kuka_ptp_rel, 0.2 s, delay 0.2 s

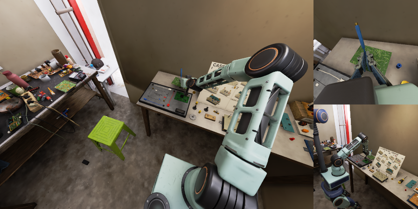R joints 10 55 31 102 -4 -23 -27, 715 224 871, 73 40 -56, 48 -88 -1, 3. Torso joints 334. Base. Camera -12 162 1462, 56 22 -80, 37 -93 0

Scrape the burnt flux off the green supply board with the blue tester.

PTP_REL {A1 0.76, A2 0.54, A3 0.22, A4 1.56, A5 -0.83, A6 -1.63, A7 0.01}
GRIP(0.0)
